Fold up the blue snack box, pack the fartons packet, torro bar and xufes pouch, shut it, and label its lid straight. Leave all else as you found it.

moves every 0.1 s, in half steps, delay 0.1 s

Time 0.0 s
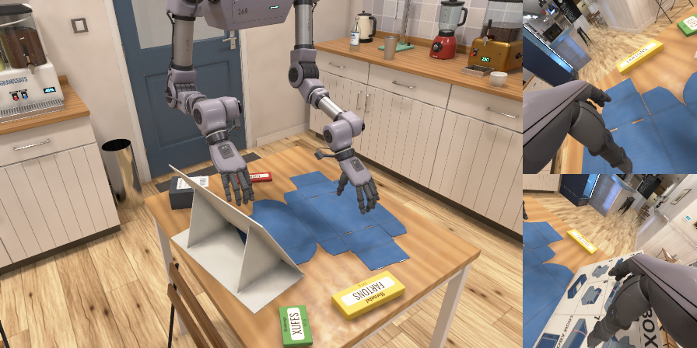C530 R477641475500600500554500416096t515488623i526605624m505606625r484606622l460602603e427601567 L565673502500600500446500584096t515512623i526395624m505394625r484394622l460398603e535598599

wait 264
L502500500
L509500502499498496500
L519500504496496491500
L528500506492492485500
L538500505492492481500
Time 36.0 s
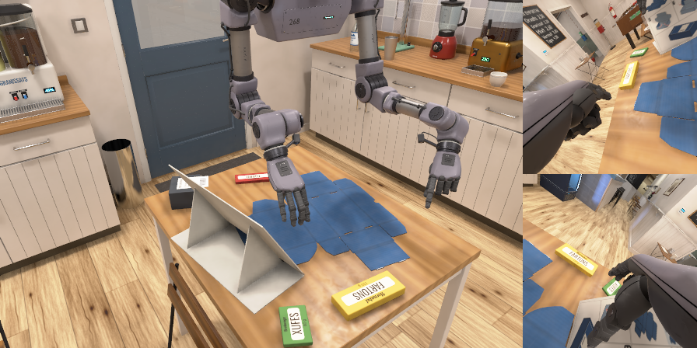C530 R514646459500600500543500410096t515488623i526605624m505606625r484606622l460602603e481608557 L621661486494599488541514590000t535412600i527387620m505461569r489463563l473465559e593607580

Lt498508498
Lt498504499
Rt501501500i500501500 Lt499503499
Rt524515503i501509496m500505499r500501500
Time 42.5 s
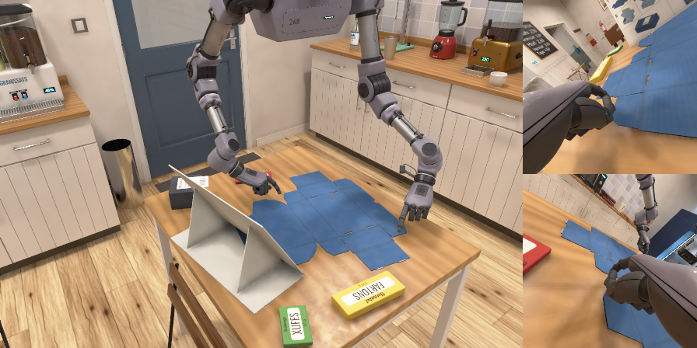C530 R493695546521598498597479490000t532578595i526610621m505540564r489537559l473536555e443587589 L612695499489598482552521583000t533422594i526390622m505460564r489462559l473464555e595606580

hold
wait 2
R503516497 L497518488
R507532496 L495532481
R507536494 L497534480
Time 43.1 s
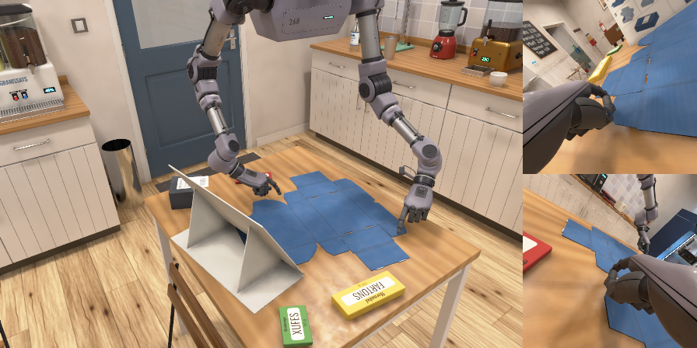C530 R493698546521598498597479490000t532578595i526610621m505540564r489537559l473536555e443588589 L611698498489598483552521583000t533422594i526390622m505460564r489462559l473464555e596606578

R503526497 L501526494
R499516502 L500516502
L500506502
hold
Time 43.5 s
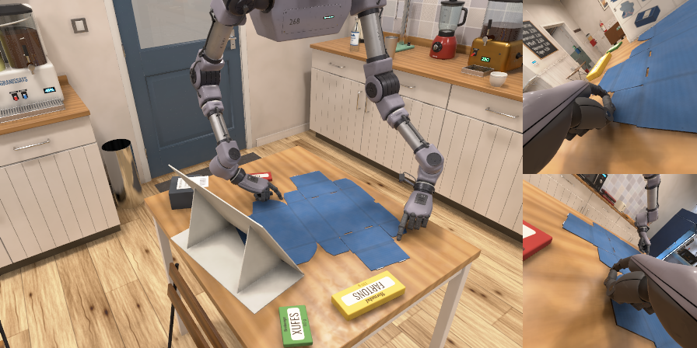C530 R494702545522598498597478490000t532578595i527612620m505540564r489537559l473536555e446591585 L611702496489598482552521583000t533422594i527388621m505460564r489462559l473464555e599603570

Ri500498501
hold
Ri500497502 Li500503501
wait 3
Ri500498501 Li500503501
hold
hold
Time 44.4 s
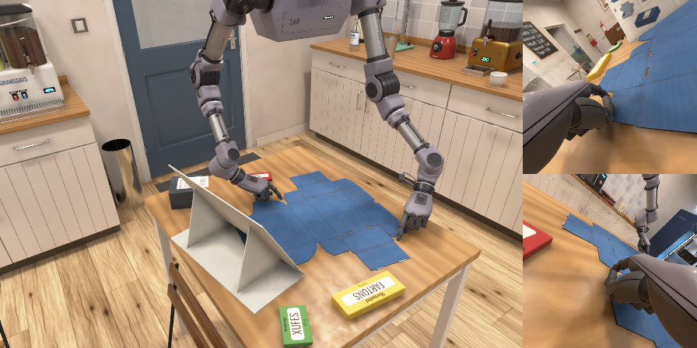C530 R494702545522597498597478490000t532578595i527612621m505540564r489537559l473536555e446591585 L611702495489598481551522583000t533422594i527389621m505460564r489462559l473464555e600603570

L500504502i500504501
Ri500498500
hold
Ri500497501 Li500504502
Ri499495501 Li500505502
Ri499494502
hold
Ri499494502
hold
